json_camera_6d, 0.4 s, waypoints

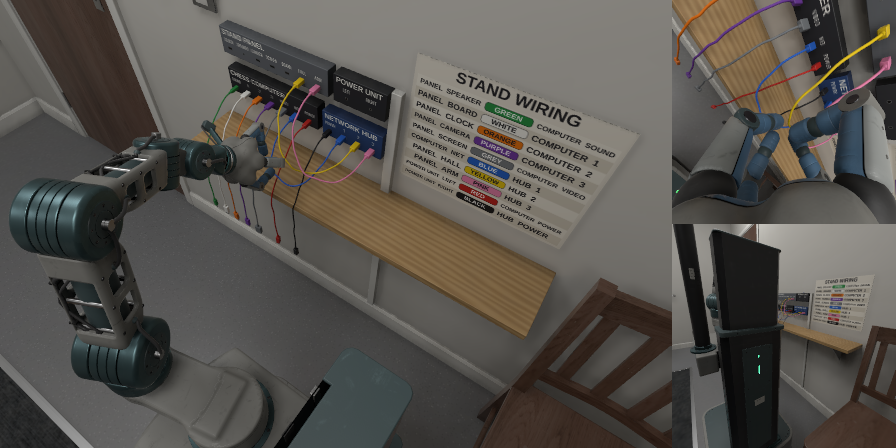R -156 -146 1050, 43 -10 90, 90 11 -41, 16, tips 0 -13 157, 21 0 125, 0 22 158, -22 0 158. Base. Camera 1693, 0 -61 -80
{"arm": {"position": [-0.156, -0.146, 1.050], "rotation": [0.056, -0.988, -0.141, 0.903, 0.110, -0.414], "gripper": 0.016, "thumb": [0.000, -0.013, 0.157], "index": [0.021, 0.000, 0.125], "middle": [0.000, 0.022, 0.158], "ring": [-0.022, 0.000, 0.158]}, "base": [0.000, 0.000, 0.000]}

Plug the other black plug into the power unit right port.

{"arm": {"position": [-0.172, -0.049, 1.106], "rotation": [-0.608, -0.763, 0.220, 0.669, -0.641, -0.376], "gripper": 0.016, "thumb": [0.000, -0.013, 0.157], "index": [0.021, 0.000, 0.125], "middle": [0.000, 0.022, 0.159], "ring": [-0.022, 0.000, 0.158]}, "base": [0.000, 0.000, 0.000]}
